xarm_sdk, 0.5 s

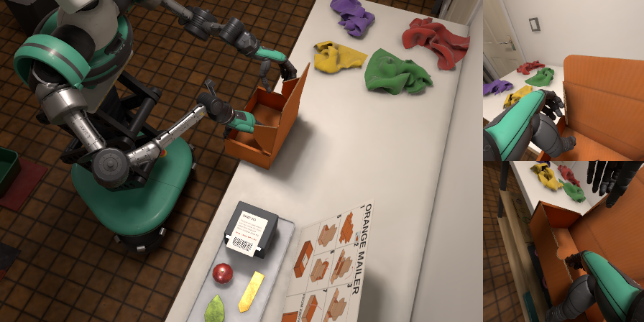R 525 -23 819, 0 -7 -100, 84 55 -4, 96, tips 17 -8 123, 21 106 124, 4 106 125, -12 107 122, -28 104 102. L 604 89 971, 36 -38 -85, -78 -63 -5, 53, tips 15 -13 124, 20 -88 122, 5 -74 125, -12 -73 122, -29 -76 110. Base. Camera 819 -864 2073, -18 51 -84, 94 34 0
right.set_servo_cartesian([524.9, -22.9, 818.8, -177.8, 3.1, 123.3])
right.set_gripper_position(850)
right.move_thumb(16.6, -7.8, 123.4)
right.move_index(21.0, 105.8, 124.2)
right.move_middle(4.2, 106.5, 125.3)
right.move_ring(-12.4, 107.1, 121.8)
right.move_little(-28.5, 104.5, 102.2)
left.set_servo_cartesian([604.1, 88.7, 970.9, -176.5, -31.2, -53.0])
left.set_gripper_position(469)
left.move_thumb(14.9, -12.6, 123.6)
left.move_index(19.5, -87.5, 121.7)
left.move_middle(4.5, -73.6, 125.4)
left.move_ring(-12.3, -73.1, 121.7)
left.move_little(-28.8, -76.1, 109.6)
base.move(0.0, 0.0, 0.0)

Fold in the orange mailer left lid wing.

right.set_servo_cartesian([521.0, -26.3, 802.7, -174.0, 2.5, 123.5])
right.set_gripper_position(743)
right.move_thumb(15.5, -7.7, 123.4)
right.move_index(20.9, 105.8, 124.3)
right.move_middle(5.1, 98.0, 128.1)
right.move_ring(-12.4, 106.5, 121.8)
right.move_little(-28.5, 104.7, 102.3)
left.set_servo_cartesian([608.2, 78.2, 965.6, -171.2, -23.9, -64.4])
left.set_gripper_position(448)
left.move_thumb(14.9, -15.9, 124.7)
left.move_index(20.1, -84.1, 124.0)
left.move_middle(4.5, -76.7, 125.3)
left.move_ring(-12.3, -78.2, 121.9)
left.move_little(-27.5, -80.5, 109.6)
base.move(-0.1, 0.0, 0.0)
